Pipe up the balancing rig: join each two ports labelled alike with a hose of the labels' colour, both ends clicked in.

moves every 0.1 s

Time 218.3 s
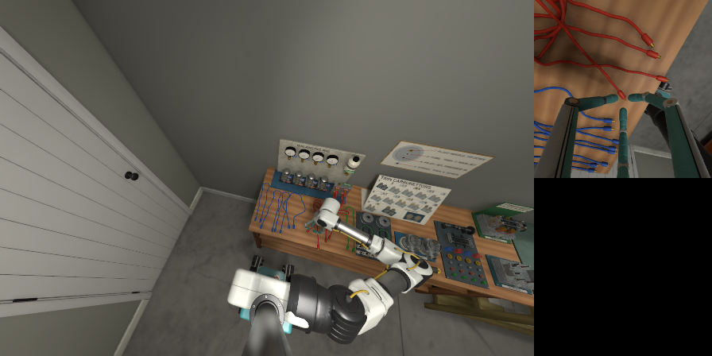C559 R569775326489599492461488409023t500483699i516509700m485509699e635687263

R499529512507499491500
R499529511506499492500
R501525507504499494500
R501520503
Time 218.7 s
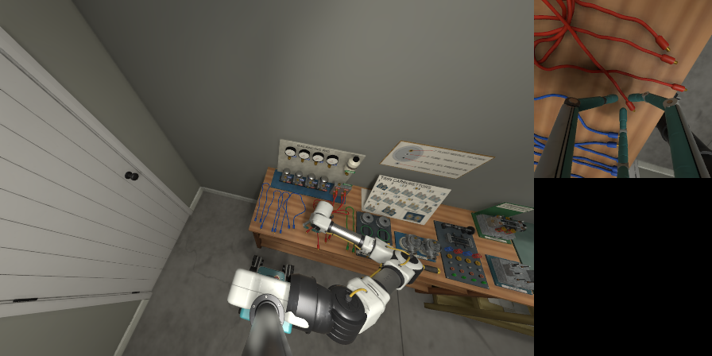C559 R570786330499600498462498408023t500483699i516509700m485509699e632692266

R501514500502500498500
R500509499t500502500i498499500m502498500
R500505499t500505500i496497500m504497500
R500503499i496497500m504497500
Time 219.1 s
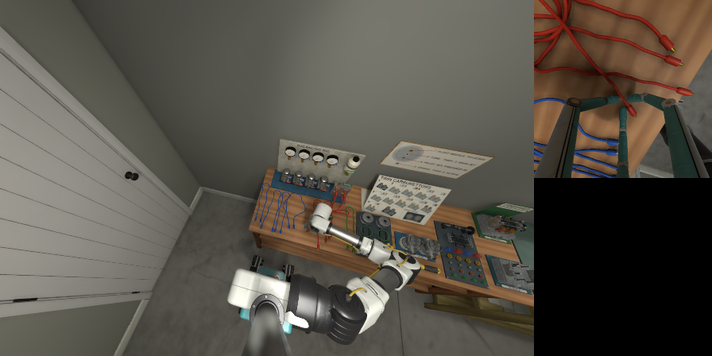C559 R570789330500600500462500408016t500486699i513507700m488507699e631694266

Rt500505500i496498500m504498500
Rt500505500i495498500m504498500
Rt500505500i496498500m504498500
Rt500505500i495497500m505497500
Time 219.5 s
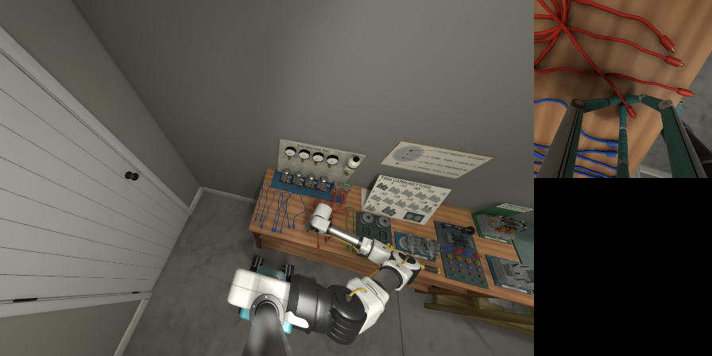C559 R571789330500600500462500408009t500490700i510506700m490506700e631694266

Rt500506499i495496499m506497499
Rt500507499i494496499m507496499
Rt500502499i497498499m507496499
Rt500505498i494496497m506496497
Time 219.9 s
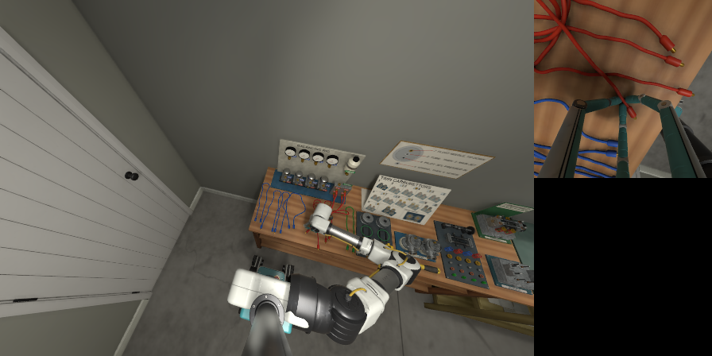C559 R571789330500600500462500408006t500491701i509506701m492504701e631694266

R499495499t500512496i486491494m514492494
R499491499t500518493i478487490m521489490
R498484499t500519492i476484489m523488489
R498479499i477484489m523489489
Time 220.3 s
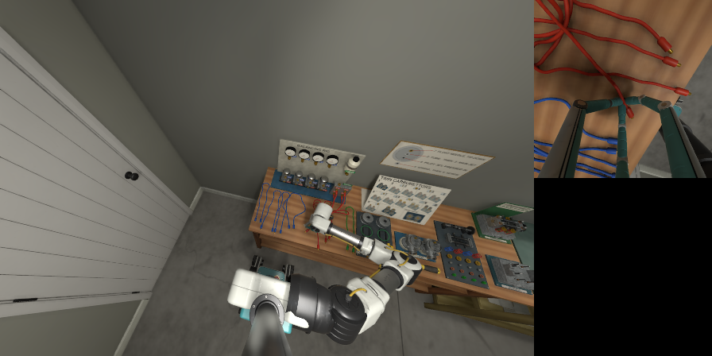C559 R571787330500600500462500408002t500495699i507507700m493501700e631693265

R498479499
R499482500
R499489499
hold
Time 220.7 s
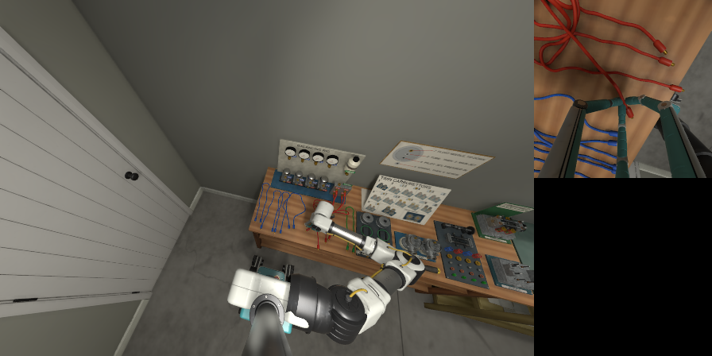C559 R571782330500600500462500408002t500495699i507507700m493501700e633691265

R498497499
hold
hold
hold
R499495501500503500500t500523490i470480484m530485484
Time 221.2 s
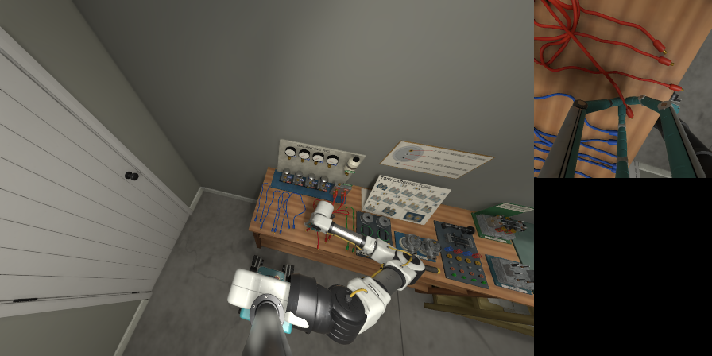C559 R570781330500600500462500408001t500495699i507507700m493501700e633691266

R500491503501506501500t500524489i469479482m532484482
R501484506501513501500t500524489i468478482
R502477509502519502500
R502468513503526502500
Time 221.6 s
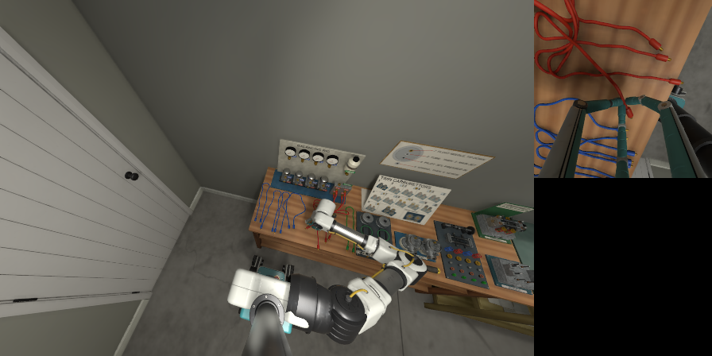C559 R571777332498600501449500414001t500496699i507507700m494501699e633690265

R502461516503532503500
R503459519504536504500
R504461520503539505500
R506467520503540506500
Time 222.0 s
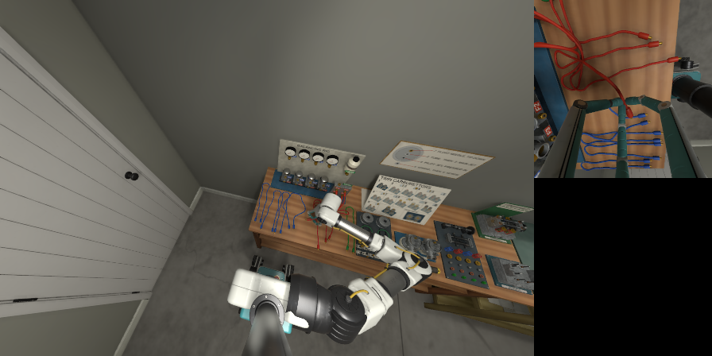C559 R572765339495600507420500440001t500496699i507507700m494501699e635687265

R507474520503541506500
R508483520502541507500
R509490519502541508500
R510495519502540508500
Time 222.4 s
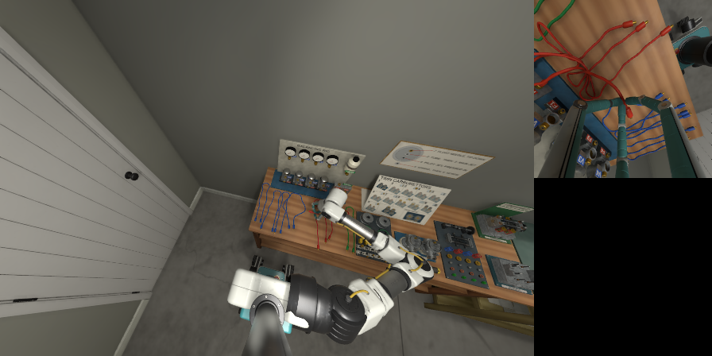C559 R575759346491599512402494481001t500496699i507507700m494501699e635686264

R511497519502540508500e503500492
R511498519501540509500
R511499519501540510500
R511502520501540511500
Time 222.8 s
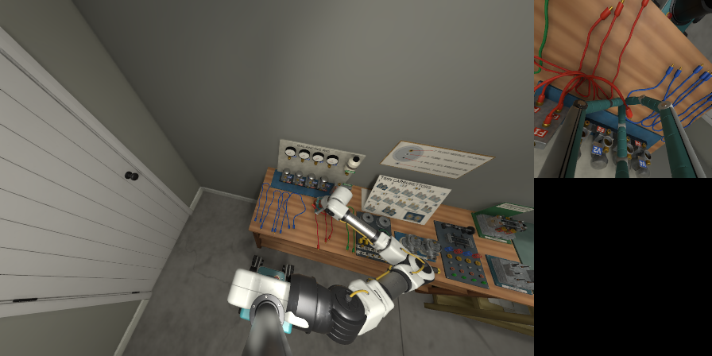C559 R579759352488598518404484524001t500496699i507507700m494501699e636687262

R512505520500540511500
R513510521500540511500
R514516523499540512500
R515523525499538512500
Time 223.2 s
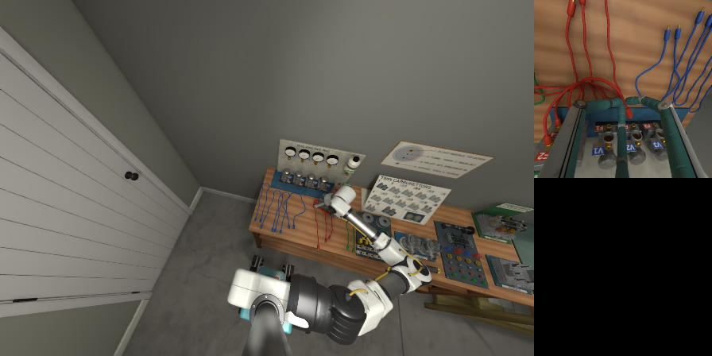C559 R583763360484596523426473562001t500496698i507507700m494501699e635690261

R515528526499537512500
R514530526499533511500
R513531526499529510500
R511529525499522508500
